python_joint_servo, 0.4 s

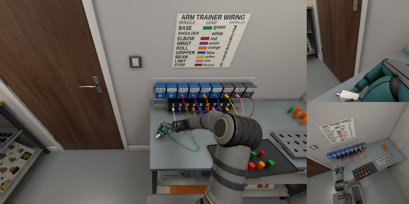R joints 25 35 22 110 61 41 -72, 473 119 35, -31 53 -79, 88 47 -3, 3, tips 13 27 104, 13 49 106, 5 37 56. Torso joints 533. Base. Camera 25 158 666, 77 -1 -63, -1 -100 0
arm.servo_j([0.436, 0.607, 0.381, 1.922, 1.071, 0.720, -1.258])
arm.gripper.move(0.003)
arm.move_thumb(0.013, 0.027, 0.104)
arm.move_index(0.013, 0.049, 0.106)
arm.move_middle(0.005, 0.037, 0.056)
torso.move(0.533)
base.move(0.000, 0.000, 0.000)

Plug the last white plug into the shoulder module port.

arm.servo_j([0.259, 0.394, 0.378, 2.068, 1.085, 0.371, -1.031])
arm.gripper.move(0.000)
arm.move_thumb(0.013, 0.034, 0.103)
arm.move_index(0.014, 0.042, 0.104)
arm.move_middle(0.005, 0.037, 0.055)
